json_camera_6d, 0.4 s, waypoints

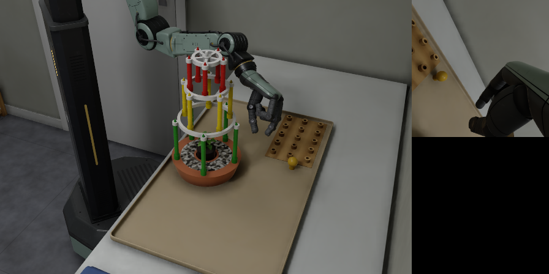R 162 -24 1277, -15 99 7, 89 17 -42, 8, tips 19 37 149, 21 76 150, 8 53 89, -13 48 80. Base. Camera 907, 0 -80 -60
{"arm": {"position": [0.162, -0.024, 1.277], "rotation": [0.421, 0.004, 0.907, 0.894, 0.167, -0.416], "gripper": 0.008, "thumb": [0.019, 0.037, 0.149], "index": [0.021, 0.076, 0.150], "middle": [0.008, 0.053, 0.089], "ring": [-0.013, 0.048, 0.080]}, "base": [0.000, 0.000, 0.000]}

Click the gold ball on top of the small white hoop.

{"arm": {"position": [0.174, -0.018, 1.282], "rotation": [0.448, -0.056, 0.892, 0.883, 0.185, -0.432], "gripper": 0.013, "thumb": [0.019, 0.033, 0.149], "index": [0.020, 0.080, 0.150], "middle": [0.008, 0.053, 0.089], "ring": [-0.013, 0.048, 0.080]}, "base": [0.000, 0.000, -0.001]}
